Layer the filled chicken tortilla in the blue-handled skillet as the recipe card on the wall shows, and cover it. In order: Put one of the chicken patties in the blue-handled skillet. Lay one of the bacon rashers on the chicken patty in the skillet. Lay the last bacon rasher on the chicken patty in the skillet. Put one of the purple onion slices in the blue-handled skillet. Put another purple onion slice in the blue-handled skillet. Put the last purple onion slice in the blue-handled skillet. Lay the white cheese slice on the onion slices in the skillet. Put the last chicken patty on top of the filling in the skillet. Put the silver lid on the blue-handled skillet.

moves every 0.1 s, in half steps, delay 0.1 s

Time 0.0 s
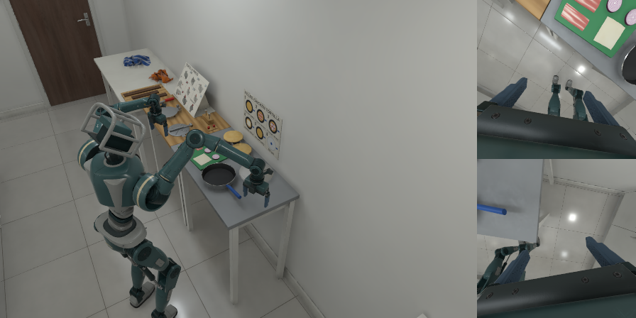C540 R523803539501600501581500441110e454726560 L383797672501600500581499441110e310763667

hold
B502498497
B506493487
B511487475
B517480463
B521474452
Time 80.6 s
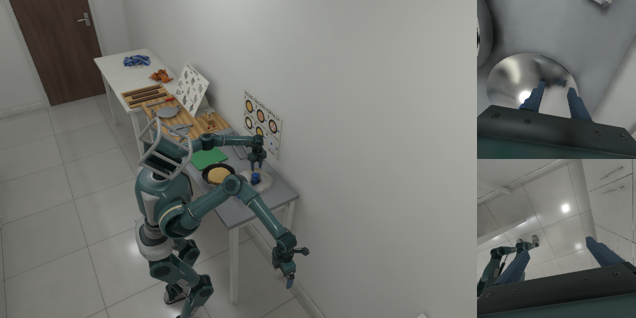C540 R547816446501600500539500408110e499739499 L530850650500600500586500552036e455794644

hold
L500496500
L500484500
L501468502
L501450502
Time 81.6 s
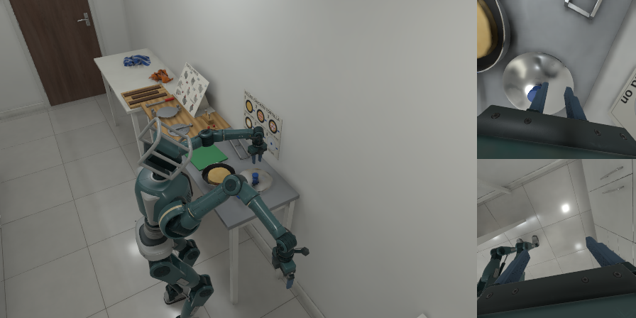C540 R547816446501600500539500408110e499739499 L530835650500600500586500552032e456786644

hold
hold
L498502483500500500507
L495506462500500500521
L492508443
L492510434500500500517
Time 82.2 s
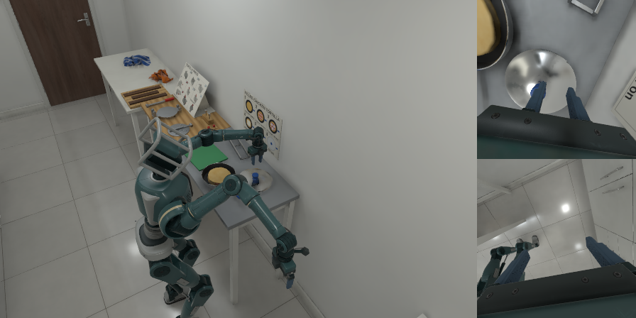C540 R547816446501600500539500408110e499739499 L530836645500600500586500552049e454787646

L493520436
L493532449
L496544471
L498548492
L500544500
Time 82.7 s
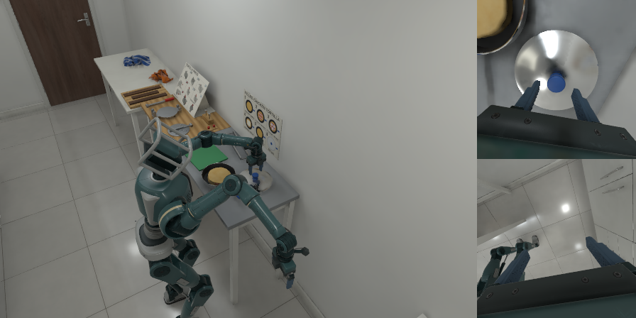C540 R547816446501600500539500408110e499739499 L528843632500600500586500552062e454791646

L500534500
L500520500
L500506500
hold
L500500500500500500470
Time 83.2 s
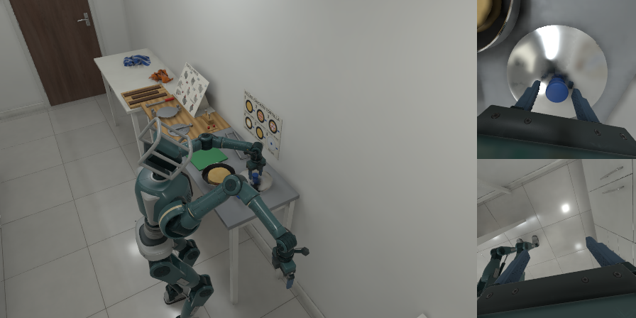C540 R547816446501600500539500408110e499739499 L528850632500600500586500552062e454794646

hold
hold
hold
hold
hold
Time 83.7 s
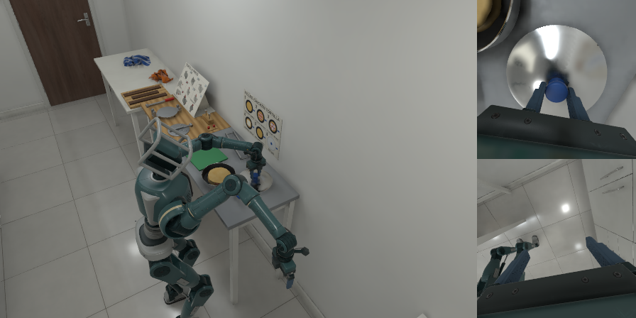C540 R547816446501600500539500408110e499739499 L528850632500600500586500552039e454794646

L500496500
L500484500500500500504
L500466500
L500446500
L500436500
L500444500
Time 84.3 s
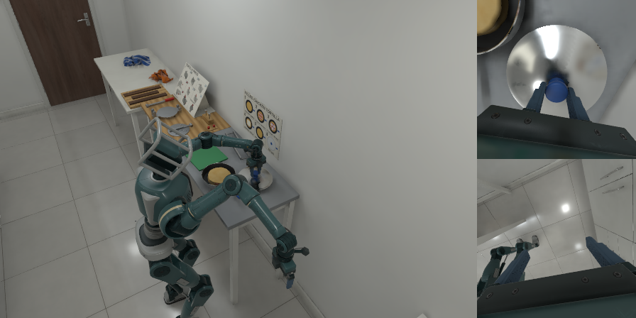C540 R547816446501600500539500408110e499739499 L528844632500600500586500552039e454791646

L500460500
L502478499
hold
hold
hold
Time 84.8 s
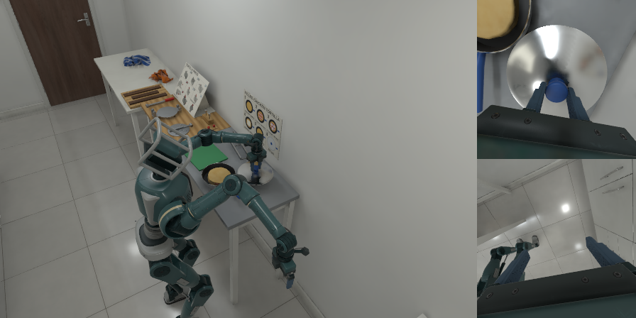C540 R547816446501600500539500408110e499739499 L528835632500600500586500552039e454787646

L485496501
L467490502
L446486504
L428484505
L413488503
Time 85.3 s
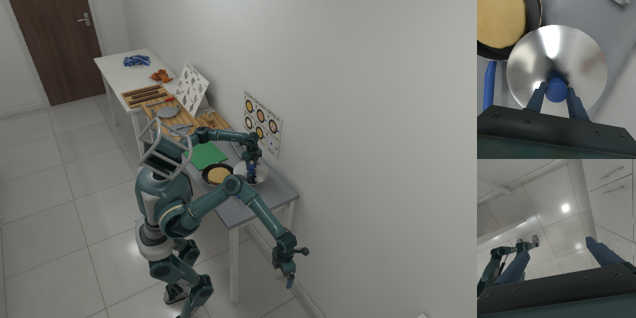C540 R547816446501600500539500408110e499739499 L519833633500600500586500552039e449787651

L405492505
L404496506
L403498504
L403498504
L403500504
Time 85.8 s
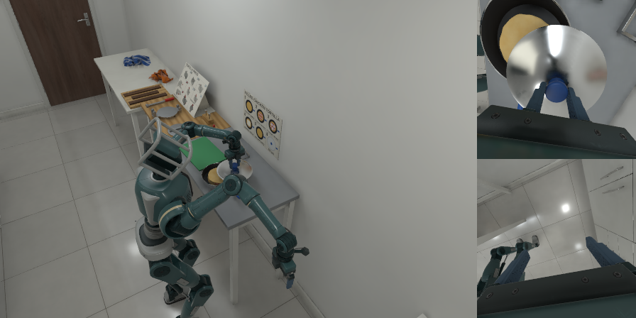C540 R547816446501600500539500408110e499739498 L494832634500600500586500552039e429788666

L412506504
L422510503498500501500
L442510502
L462510502
L482506500
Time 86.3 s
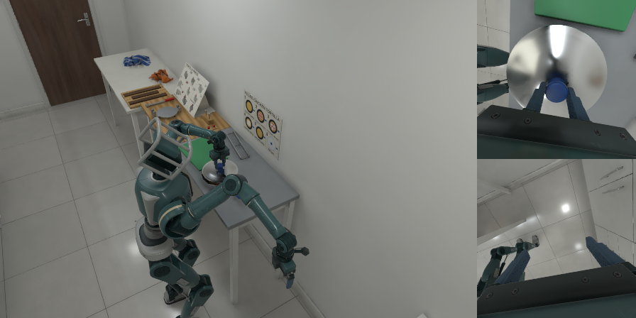C540 R547816446501600500539500408110e499739498 L473835636500600500586500552039e408789672

hold
L500498500
hold
L500500500
L500510500
L498520501
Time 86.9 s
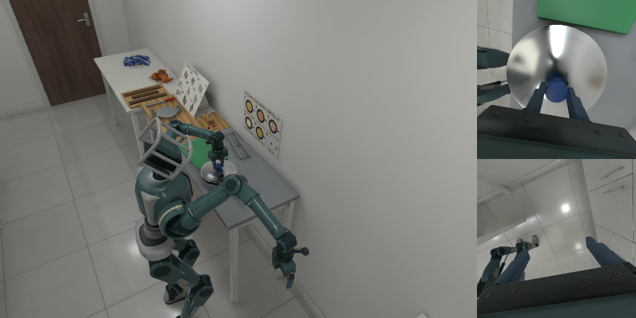C540 R547816446501600500539500408110e499739499 L472835636500600500586500552039e407789673

L498520501
L500516500
L500514500
L500514500
hold
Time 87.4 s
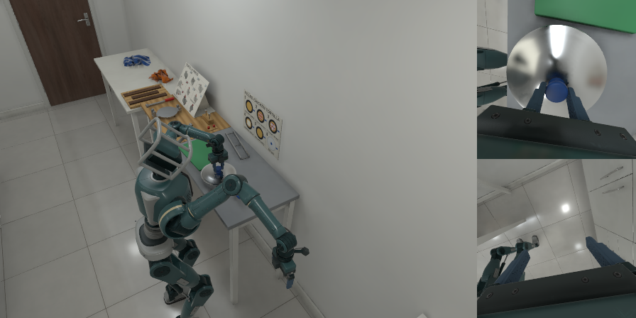C540 R547816446501600500539500408110e499739499 L472841636500600500586500552039e407792673

hold
hold
L500504500500500500517
L500502500
hold
hold
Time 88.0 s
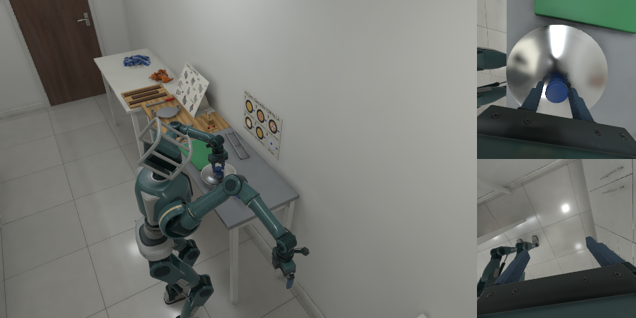C540 R547816446501600500539500408110e499739499 L472841636500600500586500552053e407792673

hold
hold
L500498500500500500506
hold
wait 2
L500490500
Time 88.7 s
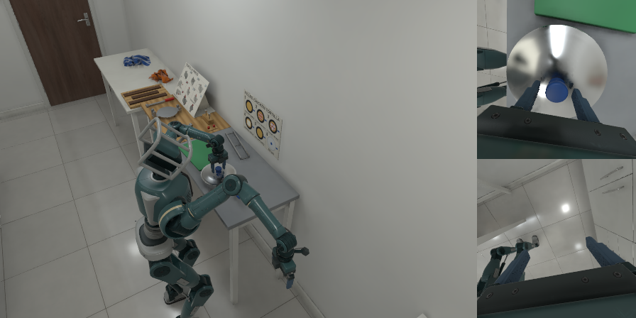C540 R547816446501600500539500408110e499739499 L472841636500600500586500552062e407792673

L500472500e503482501
L495448496
L486424491
L475412484
L463416477
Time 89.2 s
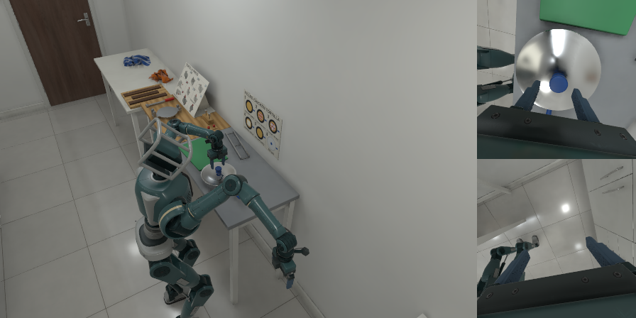C540 R547816446501600500539500408110e498739499 L470828635500600500586500552062e406786673

L463430477
L471452484
L484472491
hold
L499498498
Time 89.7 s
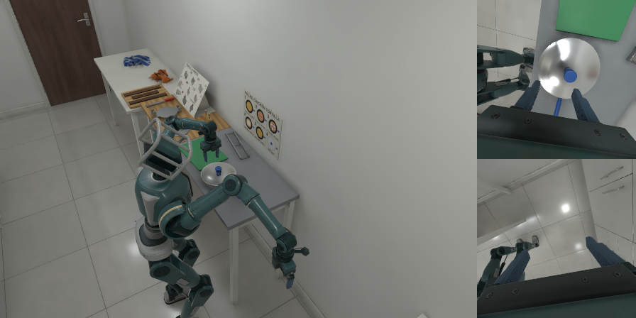C540 R547816446501600500539500408110e498739499 L463814630500600500586500552062e405782673

hold
hold
hold
hold
hold
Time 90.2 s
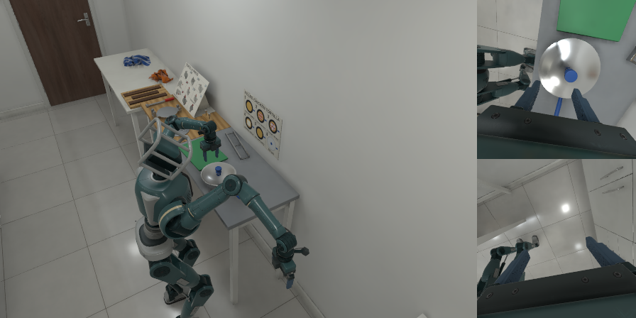C540 R547816446501600500539500408110e498739499 L462814630500600500586500552062e405782673

hold
hold
hold
hold
hold
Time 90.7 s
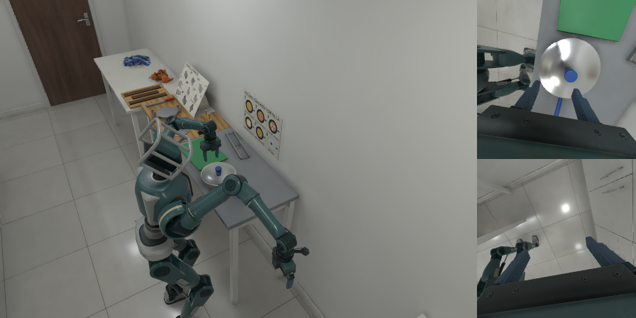C540 R547816446501600500539500408110e498739499 L463814630500600500586500552062e405782673

done
